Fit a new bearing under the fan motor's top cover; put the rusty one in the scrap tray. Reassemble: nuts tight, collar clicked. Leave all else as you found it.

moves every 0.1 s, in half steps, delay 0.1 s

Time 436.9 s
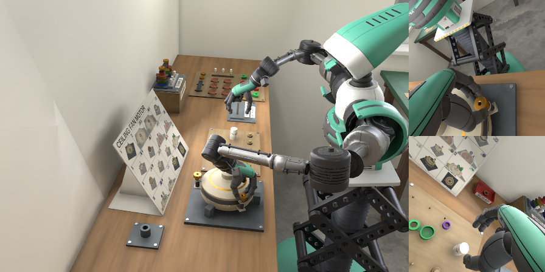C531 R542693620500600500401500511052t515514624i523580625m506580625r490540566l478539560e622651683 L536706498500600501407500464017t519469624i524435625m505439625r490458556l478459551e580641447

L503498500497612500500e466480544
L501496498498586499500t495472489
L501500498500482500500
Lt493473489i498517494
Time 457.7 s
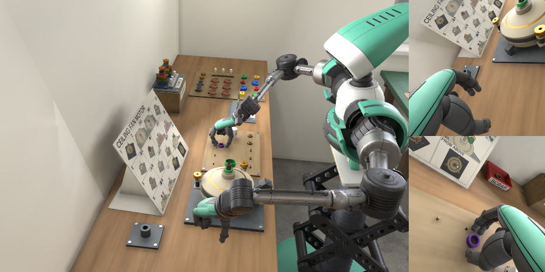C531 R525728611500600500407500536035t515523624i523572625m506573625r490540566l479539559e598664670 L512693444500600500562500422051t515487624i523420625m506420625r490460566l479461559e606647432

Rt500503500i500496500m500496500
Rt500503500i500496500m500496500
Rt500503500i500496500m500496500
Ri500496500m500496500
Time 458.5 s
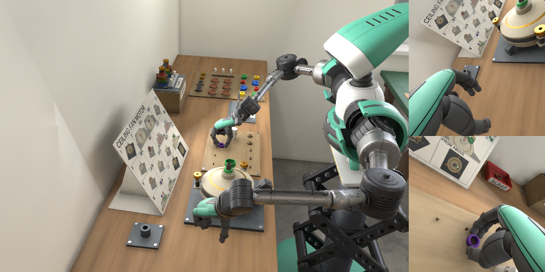C531 R525728611500600500407500536021t516528624i524563625m506564625r490540566l479539560e598664670 L512693444500600500562500422051t515487624i523420625m506420625r490460566l479461559e606647432

Rt500507498i500497499m500498499r500500499l500500499
Rt501517495i499494497m500494497r500500497l500500497
R501498498t502518495m500493497l501500497
R501490498t502512497i499495498m500494498r500500497
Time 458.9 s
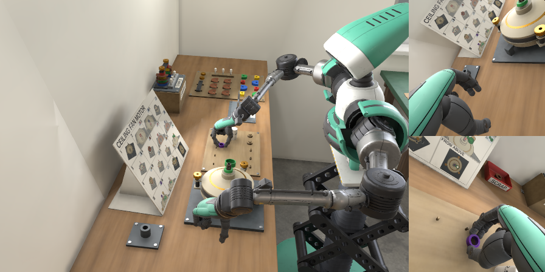C531 R525728611500600500407500536018t515530624i524562625m506563625r490540564l478539558e598664670 L512693444500600500562500422051t515487624i523420625m506420625r490460566l479461559e606647432

R500480500t502514496i499494498m500493497r500500497l501501498e497488500
R499468502i499493498l501501498e499480504
R500456500t501515496m499492497r500500497l500500498
R502438501r500500497l500500498
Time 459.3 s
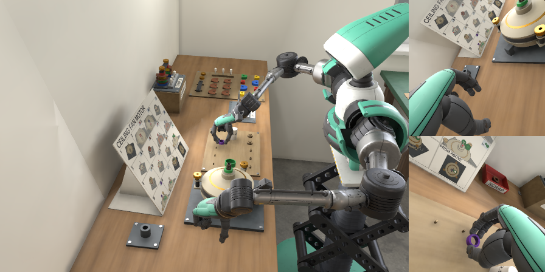C531 R525723611500600500407500536018t516530624i524562625m506563625r490540561l479540555e598662671 L512693444500600500563500422051t515487624i523420625m506420625r490460566l479461559e606647432

R501418498t501516495i498492498l500500498
R499406489m500492497r500501497l500501498
R499406473t501517495l500501498e479464488
R500420448t501518494i499491497m500491497
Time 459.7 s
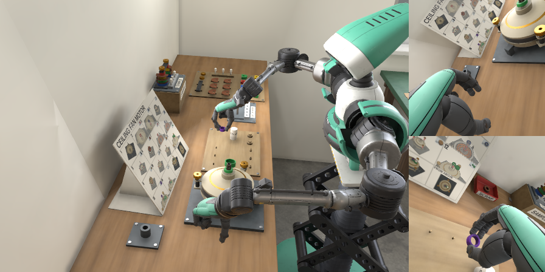C531 R525705609500600500407500536017t516530624i523562625m506563625r490541558l479541552e598657671 L512693444500600500562500422051t515487624i523420625m506420625r490460566l479461559e606647432

R498436425501498498500t502519494i499490497r500501499l500501499
R498454409m500490496
R496464402500498500500t502520494r500501499
R497470401t502520493r499501499e440482429
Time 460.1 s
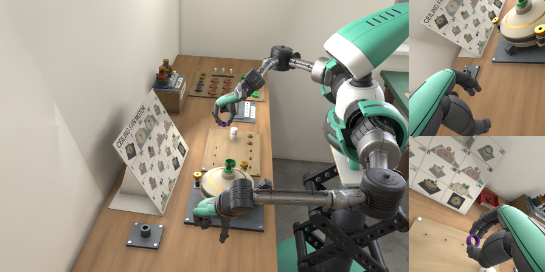C531 R525693593500600500406500535017t516530624i524562625m506563625r490542557l478542551e587651662 L512693444500600500562500422051t515487624i523420625m506420625r490460566l479461559e606647432

R497470401500498500500e445480425
R498470399500496500500e450480416
R498470399e457482414
R498476399499498502500e464484415
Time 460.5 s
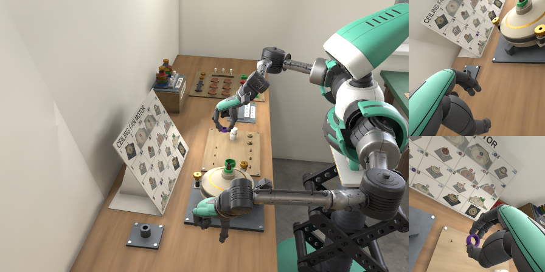C531 R524686571500600500406500533017t516531624i524562625m506563625r490542556l478542551e575648646 L512693444500600500562500422051t515487624i523420625m506420625r490460566l479461559e606647432

R498484399e469488409
R497492398500498500500e474492403
R497500398500496500500e482496404
R497506401e489498407
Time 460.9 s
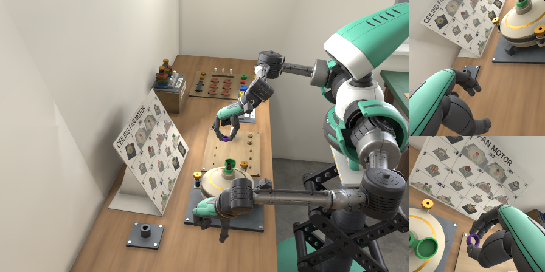C531 R524683549501600500405500532017t516531624i524562625m506563625r490542556l478542551e568645625 L512693444500600500562500422051t515487624i523420625m506420625r490460566l479461559e606647432

R498508407e496490411
R501510425e502480429
R500506448e504486449
R499502473e503492474
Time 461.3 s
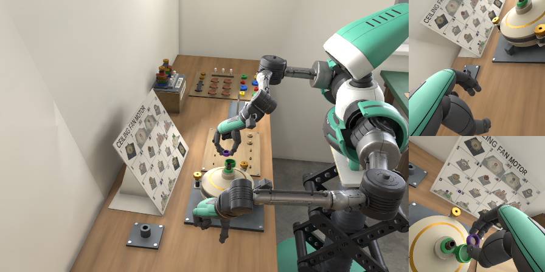C531 R523685530500600501405500531017t516531624i524562625m506563625r490542556l478542551e567642606 L512693444500600500562500422051t515487624i523420625m506420625r490460566l479461559e606647432

R499502492
hold
hold
R506500490i498489496m500489495r500501500
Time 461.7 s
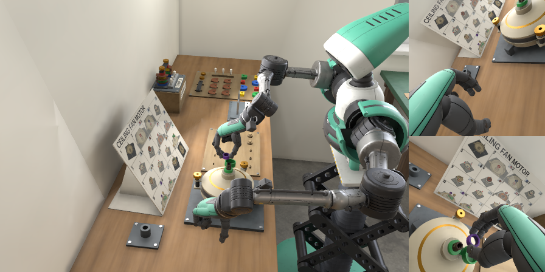C531 R523686528500600500405500531017t516531624i524562625m506563625r490542556l478542551e568641603 L512693444500600500562500422051t515487624i523420625m506420625r490460566l479461559e606647432

R511504478
R512508476
R510512482
R506508490
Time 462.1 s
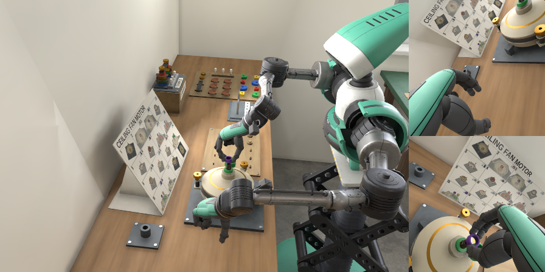C531 R525687524500600500405500531017t516530624i524561625m507563625r490543556l478542551e568642600 L512693444500600500562500422051t515487624i523420625m506420625r490460566l479461559e606647432

hold
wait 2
R502502501
R500504500
R500508500
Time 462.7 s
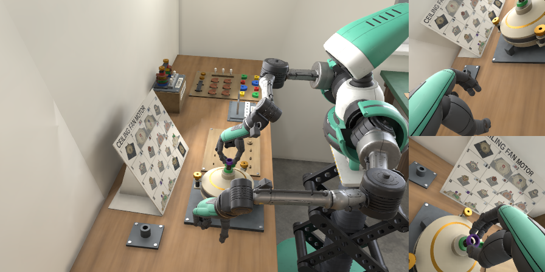C531 R525688523500600500405500531017t516530624i524561625m507563625r490543556l478542551e568643599 L512693444500600500562500422051t515487624i523420625m506420625r490460566l479461559e606647432

R500510500
R502510501
R502510501
R500510500
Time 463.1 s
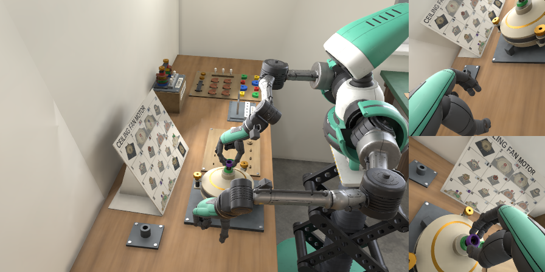C531 R525690523500600500405500531017t516530624i524561625m507563625r490543556l478542551e568644599 L512693444500600500562500422051t515487624i523420625m506420625r490460566l479461559e606647432

R500510500
R500510500
R500510500
R500510500
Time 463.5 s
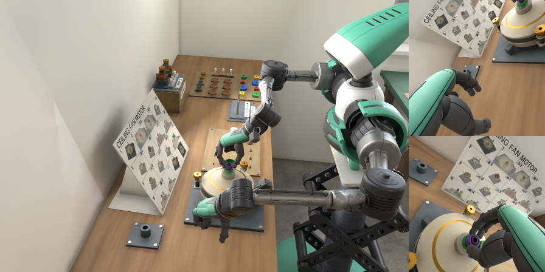C531 R525692523500600500405500531017t516530624i524561625m507563625r490543556l478542551e568645599 L512693444500600500562500422051t515487624i523420625m506420625r490460566l479461559e606647432

R502508501
R502506501
hold
hold
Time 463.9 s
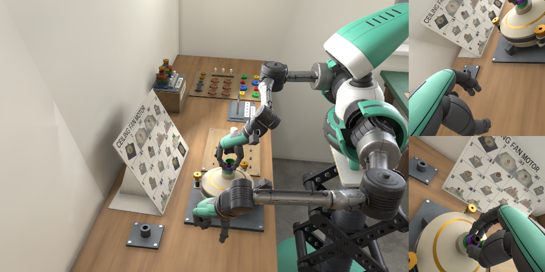C531 R525694523500600500405500531017t516530624i524561625m507563625r490543556l478542551e568646599 L512693444500600500562500422051t515487624i523420625m506420625r490460566l479461559e606647432

Rt501516495i498493498m499492497
Rt500505499i499497499m500497499
Rt500499500i500501500m500501500
Rt500499500
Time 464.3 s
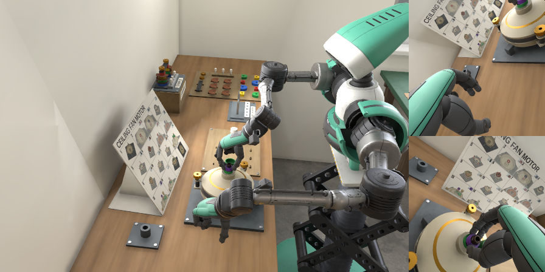C531 R525694523500600500405500531018t516529624i524562625m506563625r490543556l478542551e568646599 L512693444500600500562500422051t515487624i523420625m506420625r490460566l479461559e606647432

Rt500499500i500502500m500502500
Rt500498500i500502500m500502500
Rt500496500i500504500m500504500
R500500500
Rt500498500i500503500r500499502l500499502
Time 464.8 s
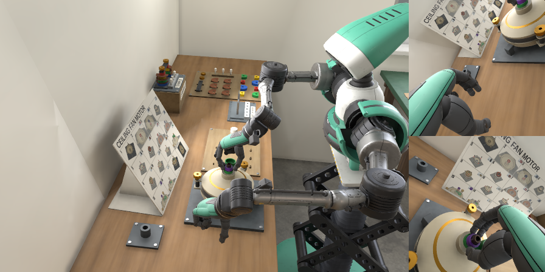C531 R525694523500600500405500531026t516526624i524566625m506567625r490543556l478542551e568646599 L512693444500600500562500422051t515487624i523420625m506420625r490460566l479461559e606647432

Ri500502500r500497504l501498503
Rm500501500r500498506l501498506
Ri500501500r500500504l500500504
R500498500r500500503l500500503
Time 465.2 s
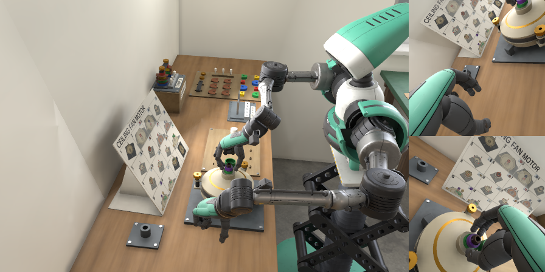C531 R525694523500600500405500531029t516524624i524569625m506569625r490541561l479540556e568646599 L512693444500600500562500422051t515487624i523420625m506420625r490460566l479461559e606647432

R500486500r500500502l500500502
R500472500r500500502
R502466501t499500500r500500502
R502470501r500500502l501500501
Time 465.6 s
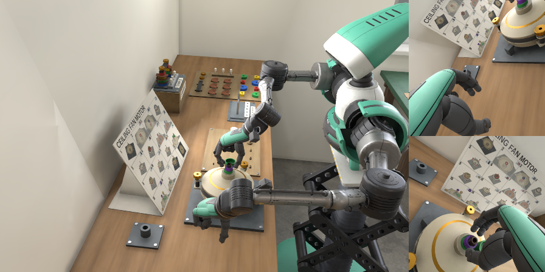C531 R525691523500600500405500531030t516524624i524569625m506569625r490541564l478540558e568645599 L512693444500600500562500422051t515487624i523420625m506420625r490460566l479461559e606647432

R500482500
hold
Rl500499501
hold
Rt500502500i500498500m500498500
Rt500508500i500492500m500492500
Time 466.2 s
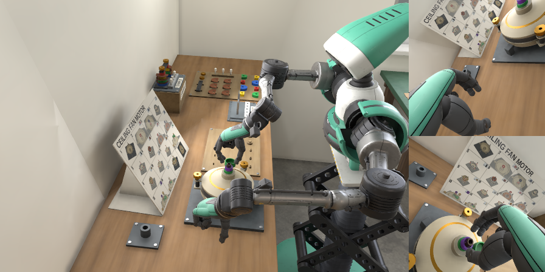C531 R525688523500600500405500531030t515524624i524569625m506569625r490541566l478539560e568643599 L512693444500600500562500422051t515487624i523420625m506420625r490460566l479461559e606647432

Rt501504500i499498500m500498500
Rt502521494i498490497m499491497r500500498l501501498
Rt500502500i500496500m500497500r500499500l501500500
Rt499500501i501498501m500497501
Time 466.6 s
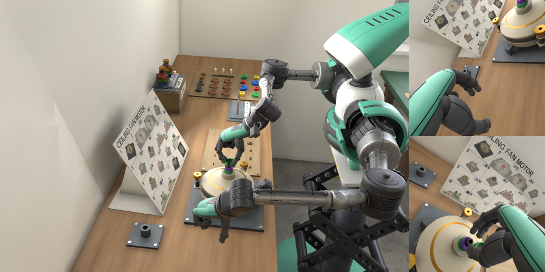C531 R525688523500600500405500531015t516533623i523563625m506564624r490541565l479539559e568643599 L512693444500600500562500422051t515487624i523420625m506420625r490460566l479461559e606647432

Rt499495503i501500502m500499502l500500501
Rt502516494i499492497m500492496r500500499l500500499
Rt500501500i500499500m500499500r500500501l500501500
Rr500500501
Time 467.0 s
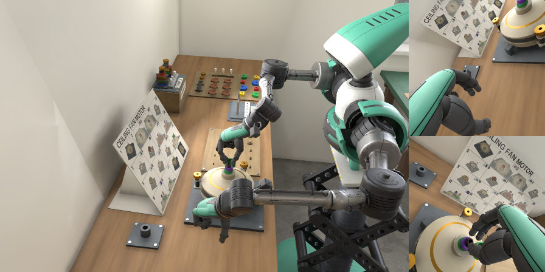C531 R525688523500600500405500531006t515538623i523558625m506558624r490540565l479539559e568643599 L512693444500600500562500422051t515487624i523420625m506420625r490460566l479461559e606647432

hold
Ri500501500
R502500501l500499500
R500506503
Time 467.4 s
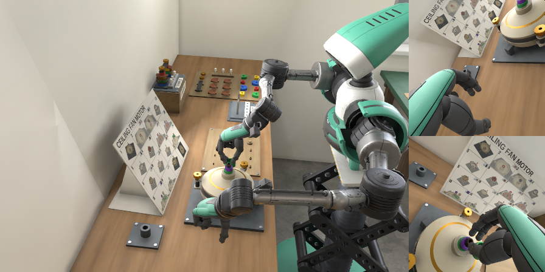C531 R525688523500600500405500531009t515535624i524559626m506559625r490540566l479540560e568643599 L512693444500600500562500422051t515487624i523420625m506420625r490460566l479461559e606647432

R500512503
R502514501
R502516501e500498503
R500516500
